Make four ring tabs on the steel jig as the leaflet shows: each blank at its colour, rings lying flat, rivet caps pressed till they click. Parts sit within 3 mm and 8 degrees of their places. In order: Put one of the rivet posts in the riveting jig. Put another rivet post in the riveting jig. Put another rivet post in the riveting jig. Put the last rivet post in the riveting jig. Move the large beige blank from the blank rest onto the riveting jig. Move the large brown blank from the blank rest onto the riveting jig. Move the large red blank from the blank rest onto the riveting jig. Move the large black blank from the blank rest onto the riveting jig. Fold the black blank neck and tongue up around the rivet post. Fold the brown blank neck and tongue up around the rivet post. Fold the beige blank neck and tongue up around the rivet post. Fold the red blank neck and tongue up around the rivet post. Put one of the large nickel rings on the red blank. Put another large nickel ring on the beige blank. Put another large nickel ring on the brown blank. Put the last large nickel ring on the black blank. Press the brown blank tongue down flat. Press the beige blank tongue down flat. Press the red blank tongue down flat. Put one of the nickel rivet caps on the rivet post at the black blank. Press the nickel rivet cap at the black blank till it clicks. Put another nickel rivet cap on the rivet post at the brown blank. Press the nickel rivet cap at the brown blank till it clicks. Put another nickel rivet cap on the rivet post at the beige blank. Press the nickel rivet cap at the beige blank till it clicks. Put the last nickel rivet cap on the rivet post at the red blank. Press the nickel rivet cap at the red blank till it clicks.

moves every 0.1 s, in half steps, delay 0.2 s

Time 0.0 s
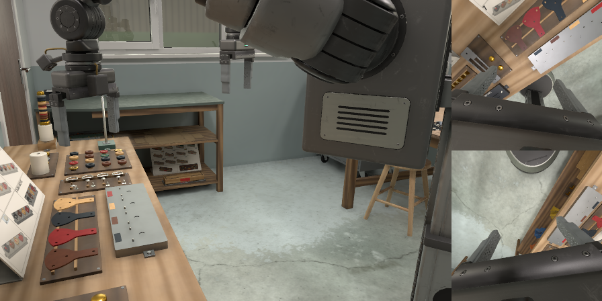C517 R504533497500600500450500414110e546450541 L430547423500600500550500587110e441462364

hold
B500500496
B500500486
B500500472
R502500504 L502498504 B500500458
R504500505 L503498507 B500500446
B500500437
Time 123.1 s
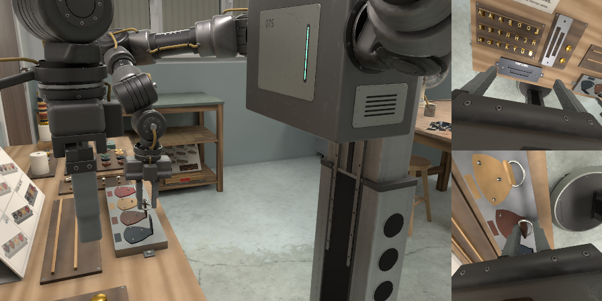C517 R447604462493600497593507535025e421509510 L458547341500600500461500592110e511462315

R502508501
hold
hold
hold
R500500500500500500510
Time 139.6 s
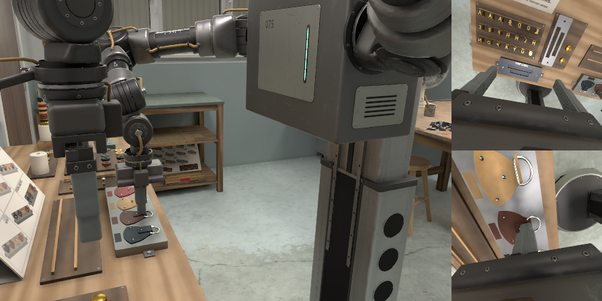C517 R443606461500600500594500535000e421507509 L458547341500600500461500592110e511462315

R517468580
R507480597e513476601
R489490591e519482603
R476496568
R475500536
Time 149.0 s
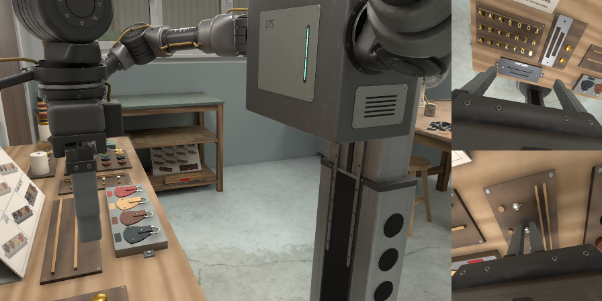C517 R385609524500600500464500593012e430503546 L458547341500600500461500592110e511462315

R552480431500500500500
R561484416
R568488408
R568490406e485492469
R568492408
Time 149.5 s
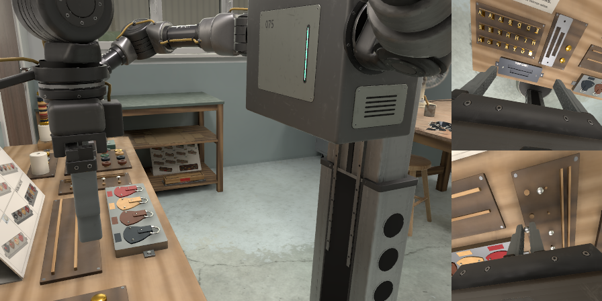C517 R394603511500600500465500594012e431500547 L458547341500600500461500592110e511462315

R567492407
R567496410
R568496408
R568498408e477504428
R568500408
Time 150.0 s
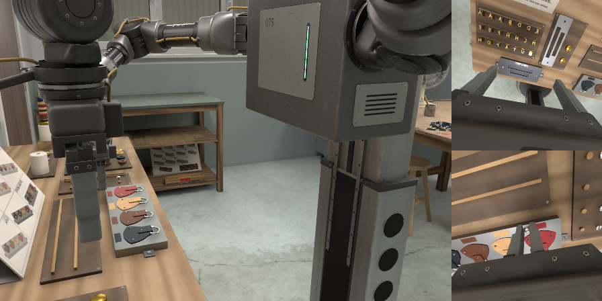C517 R411601488500600500465500594012e426500537 L458547341500600500461500592110e511462315

R567502410
R568504408
R568506408
R568506408
R567508410e501514391
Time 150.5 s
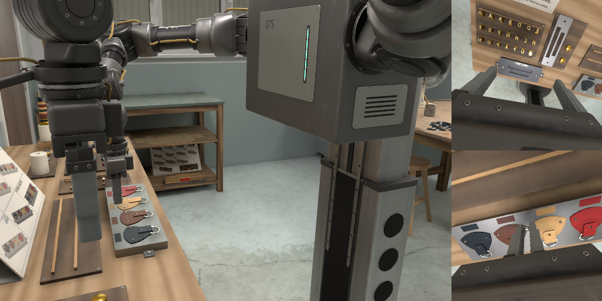C517 R429602464500600500465500594012e421502517 L458547341500600500461500592110e511462315

R563508412
R550508433
R535506453
R518502476
R509500489
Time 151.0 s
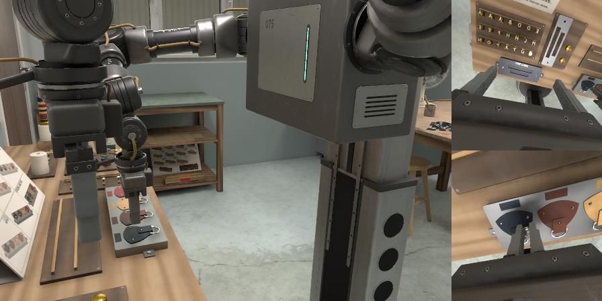C517 R445604443500600500465500594012e422507491 L458547341500600500461500592110e511462315

hold
R501500498
hold
hold
hold
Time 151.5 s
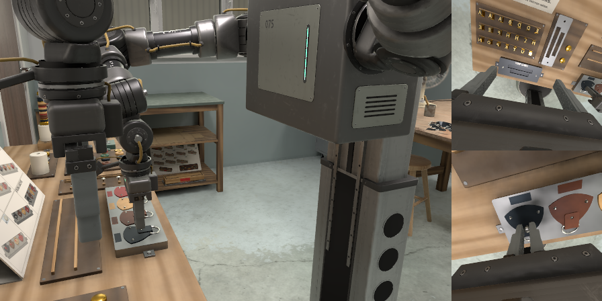C517 R447604439500600500465500594012e422507487 L458547341500600500461500592110e511462315

R500506500
R500510500
R500510500
R500508500
hold
R502502501500500500510
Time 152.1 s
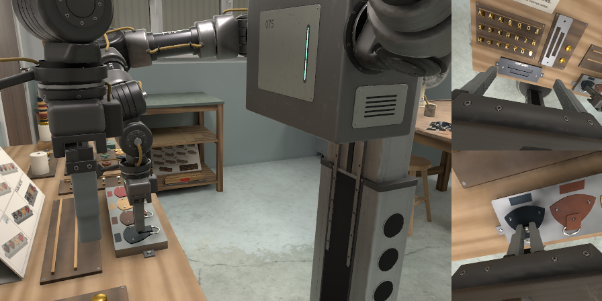C517 R447605439500600500465500594012e423509487 L458547341500600500461500592110e511462315

R502500501500500500507
hold
R499500502
hold
R500492500
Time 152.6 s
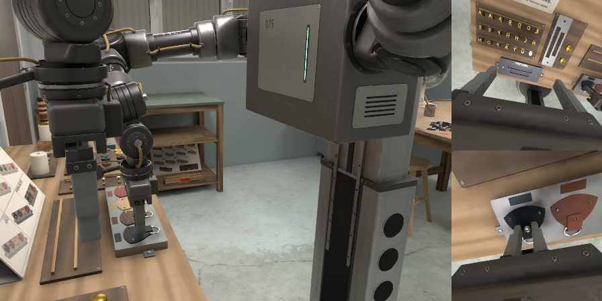C517 R447606439500600500465500594019e423509487 L458547341500600500461500592110e511462315

R500484500
R504486500
R506496502
R506500502
hold
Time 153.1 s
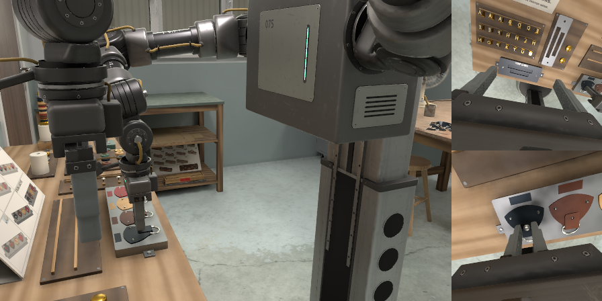C517 R447604439500600500465500594019e422508487 L458547341500600500461500592110e511462315

hold
R500500500
hold
R500500500500500500481
hold
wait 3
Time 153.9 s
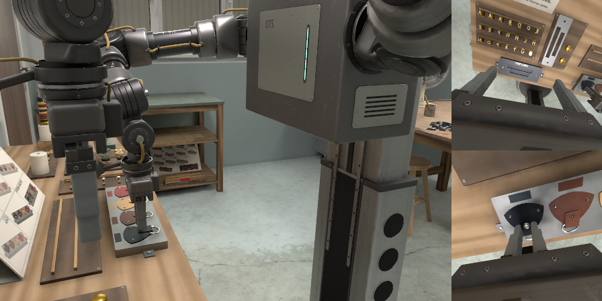C517 R448604440500600500465500594011e422508487 L458547341500600500461500592110e511462315

hold
R500502500
R500508500
R500512500
R500514500
R500512500
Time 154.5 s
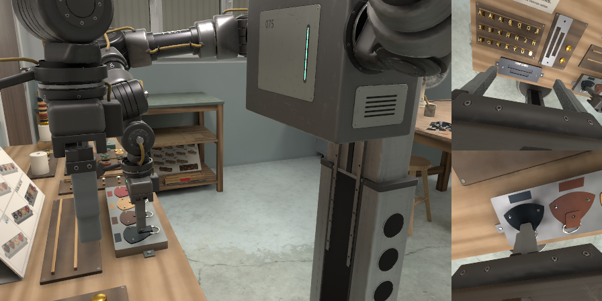C517 R448605439500600500465500594000e423508487 L458547341500600500461500592110e511462315

R500514500
R499516502
hold
hold
hold
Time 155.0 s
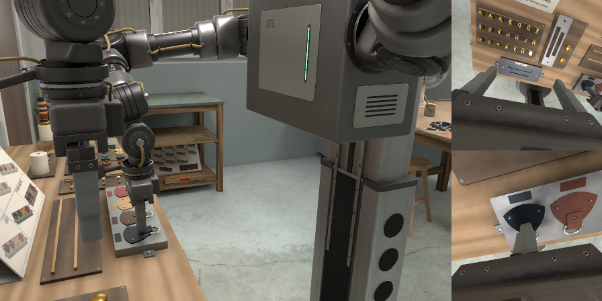C517 R448606439500600500465500594000e423509487 L458547341500600500461500592110e511462315

R499502502
R497490505500500500519
R487480525
R472476547
R461482572e490474579
R450486589
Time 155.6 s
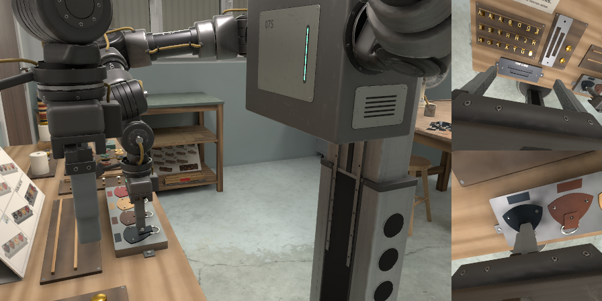C517 R447604441500600500465500594002e422508489 L458547341500600500461500592110e511462315

R443490596
R443492596
R444494597
R444494597
R443496596e522484595
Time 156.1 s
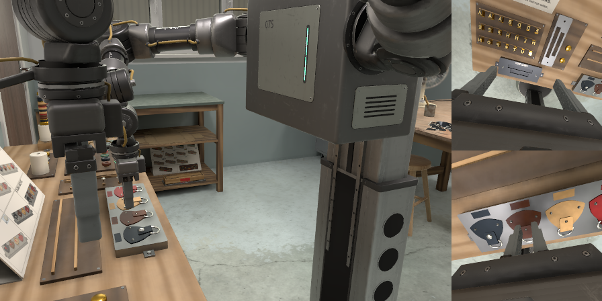C517 R434601463500600500465500594019e421503514 L458547341500600500461500592110e511462315

R443498596e525482587
R443502596
R446504596
R444504597
R444506597
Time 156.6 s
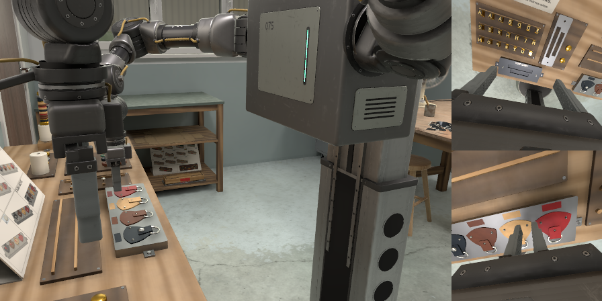C517 R420600487500600500465500593019e427499539 L458547341500600500461500592110e511463315

R443508596
R444510595e523498541
R445510593e518496531
R447510590
R459508571
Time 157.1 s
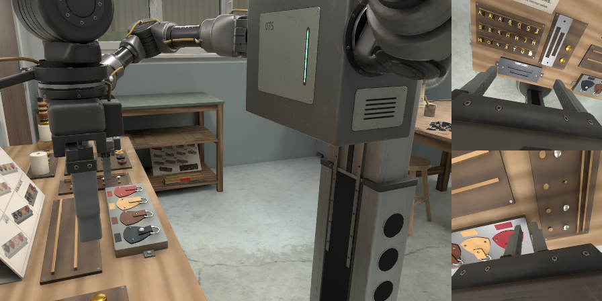C517 R406602512500600500465501593019e435499554 L458547341500600500461500592110e511462315

R473506549
R484504525
R491502513
hold
hold
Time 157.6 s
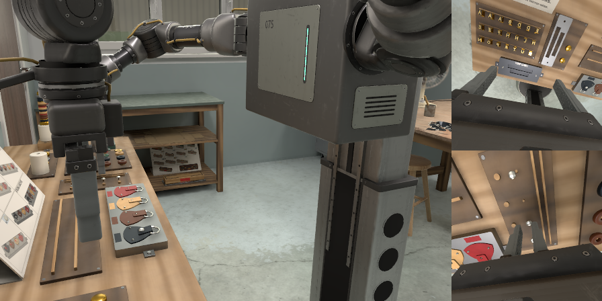C517 R397604528500600500465501594019e437500558 L458547341500600500461500592110e511462315

hold
R500512500
R500526500
R500530500
R500522500
R500514500
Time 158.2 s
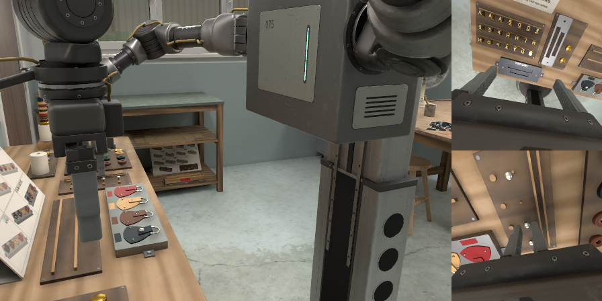C517 R396606528500600500465500594019e437501557 L458547341500600500461500592110e511462315

hold
hold
R500500500
R500500500500500500481
hold
hold
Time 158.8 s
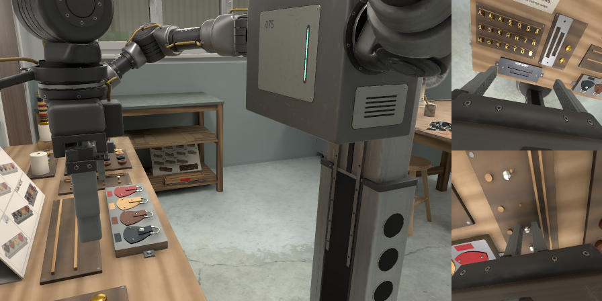C517 R396610528500600500465500594019e436503556 L458547341500600500461500592110e511462315

hold
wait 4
R500488500
R502476497
R515472476
R530474453
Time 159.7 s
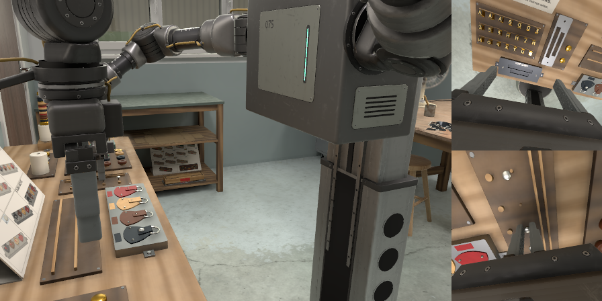C517 R396609528500600500464500593012e436503557 L458547341500600500461500592110e511462315

R547478428
R556482413e484490478
R559486405e476492463
R561488406e473494457
R562490404
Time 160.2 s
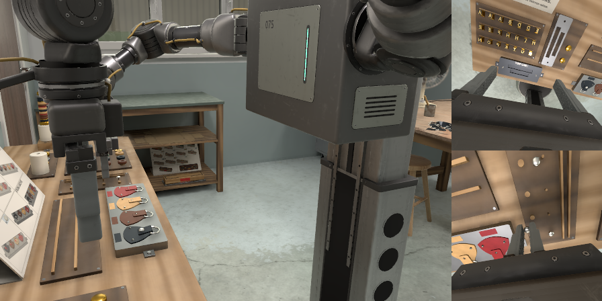C517 R405603515500600500465500594012e436500556 L458547341500600500461500592110e511462315

R562496407
R559498405
R560502403
R560504403
R561506406e472514406
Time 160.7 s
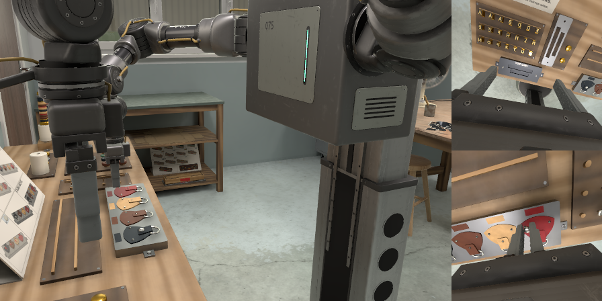C517 R420601491500600500465500594012e428500542 L458547341500600500461500592110e511462315

R559510407e477514399
R557510411e481512400
R545510429e490518420
R531506451e495514445
R516502475e499506468
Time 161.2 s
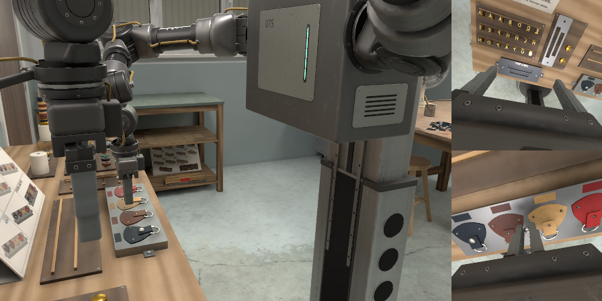C517 R435603467500600500465500594012e422504518 L458547341500600500461500592110e511462315

R509502489
hold
R501500498
hold
hold
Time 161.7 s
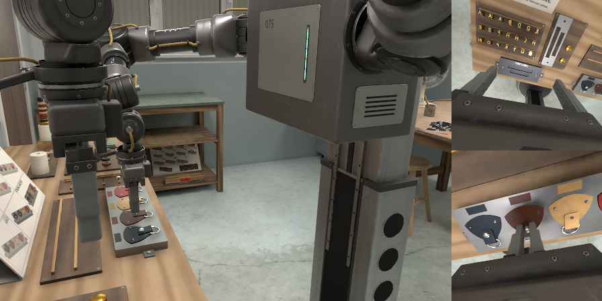C517 R439604460500600500465500594012e421506510 L458547341500600500461500592110e511462315

hold
R500504500
R500510500
R500510500
R500508500
hold
R500502500500500500510
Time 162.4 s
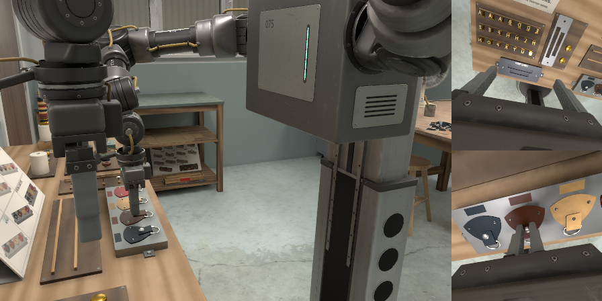C517 R439606460500600500465500594012e421507510 L458547341500600500461500592110e511462315

R500500500500500500507
hold
hold
hold
R500492500
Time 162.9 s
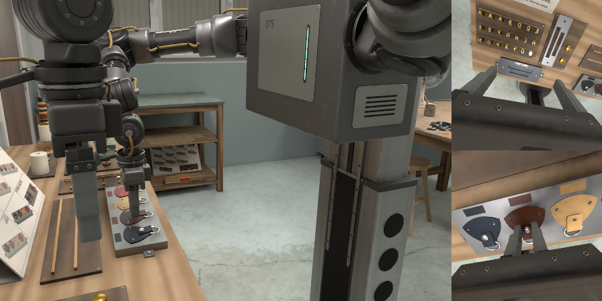C517 R439606460500600500465500594019e421507510 L458547341500600500461500592110e511462315

R502486501
R503488502
R506494502
hold
R503500499
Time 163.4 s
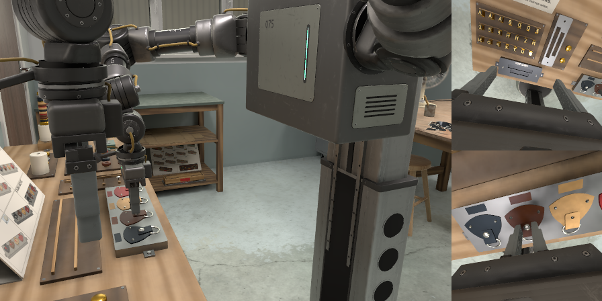C517 R440604460500600500465500593019e421506510 L458547341500600500461500592110e511462315

hold
hold
R502500501500500500481
hold
hold
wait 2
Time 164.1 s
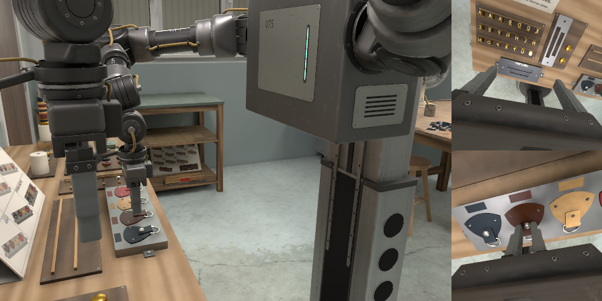C517 R440604460500600500465500594009e421506510 L458547341500600500461500592110e511462315

hold
R500502500
R500508500
R500512500
R499514502
R499512502
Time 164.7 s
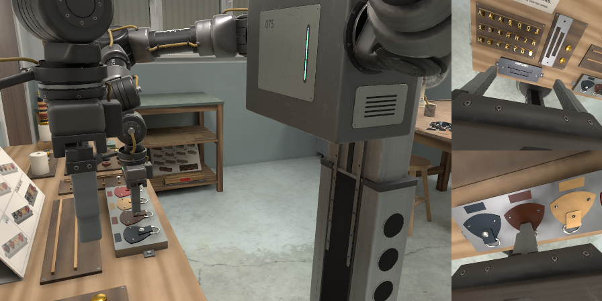C517 R440605460500600500465500594000e421506510 L458547341500600500461500592110e511462315

R499516502
hold
hold
hold
R499502502
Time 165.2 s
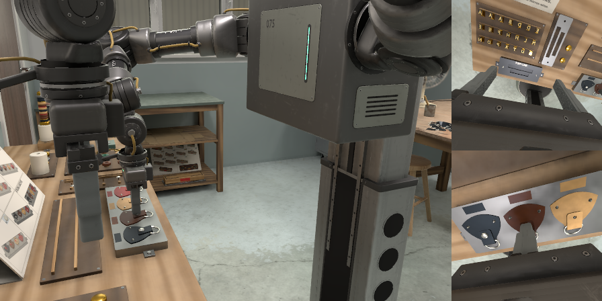C517 R440606460500600500465500594000e421507510 L458547341500600500461500592110e511462315

R498490506500502500519
R488480526
R478474550500500500500
R469478575
R459486593
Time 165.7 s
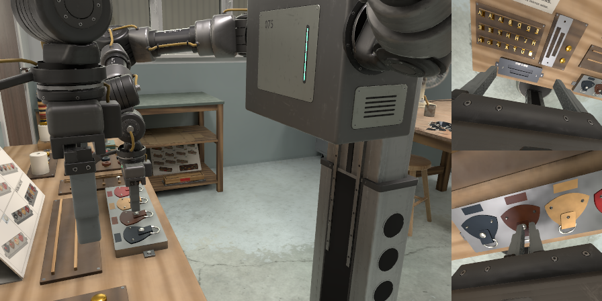C517 R439603463500600500465500594018e421506512 L458547341500600500461500592110e511462315

R454490601e526480607
R453492603e532478606
R455494599e537486598
R454496601e540486593
R454500601
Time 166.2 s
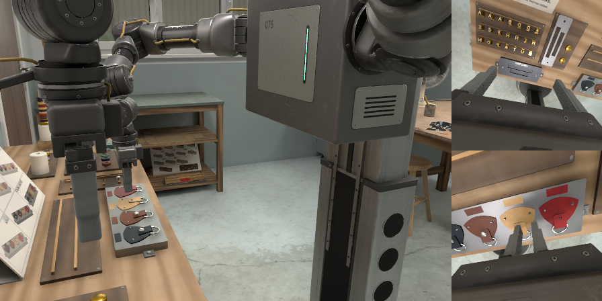C517 R428600487500600500465500594019e426501537 L458547341500600500461500592110e511462315

R456506602
R455508599
R455510599
R455512599
R458512594
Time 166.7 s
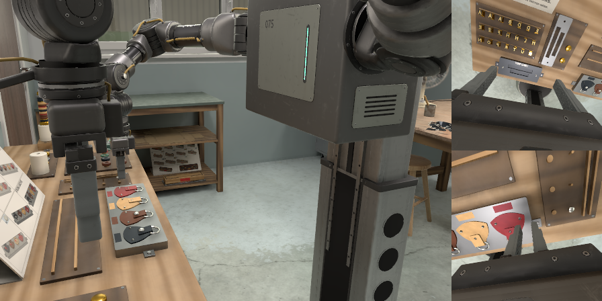C517 R417601512500600500465500594019e437499558 L458547341500600500461500592110e511462315

R467510574
R475508550
R487504527
R494502513
R498500503
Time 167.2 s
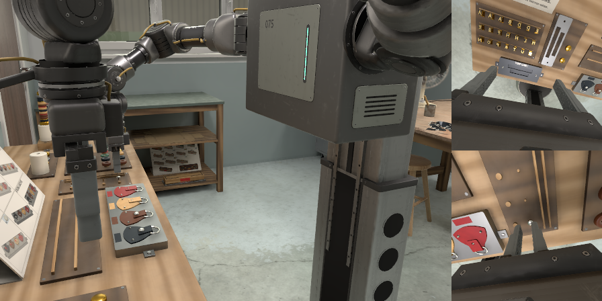C517 R408604531500600500465501594019e444500567 L458547341500600500461500592110e511462315

R499500502
hold
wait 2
R501512498
R501526498e490504489
R501530498
